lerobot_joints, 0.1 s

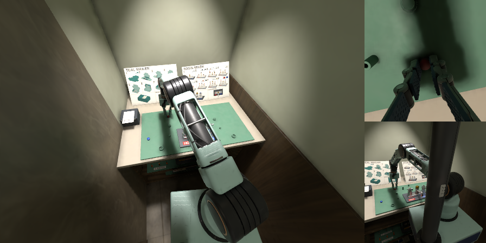R joints -21 67 -9 54 10 59 5, 665 189 33, 0 0 -100, -12 99 0, 18. Torso joints 399. Base. Camera -2 129 712, 66 -5 -75, -8 -100 0
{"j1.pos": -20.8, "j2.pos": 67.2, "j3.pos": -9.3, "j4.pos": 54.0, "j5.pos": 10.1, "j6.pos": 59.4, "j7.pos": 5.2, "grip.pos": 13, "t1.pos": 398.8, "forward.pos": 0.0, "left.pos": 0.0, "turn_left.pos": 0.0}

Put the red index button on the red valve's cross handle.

{"j1.pos": -20.9, "j2.pos": 64.2, "j3.pos": -9.4, "j4.pos": 57.8, "j5.pos": 9.9, "j6.pos": 58.6, "j7.pos": 4.8, "grip.pos": 6, "t1.pos": 398.8, "forward.pos": 0.0, "left.pos": 0.0, "turn_left.pos": 0.0}
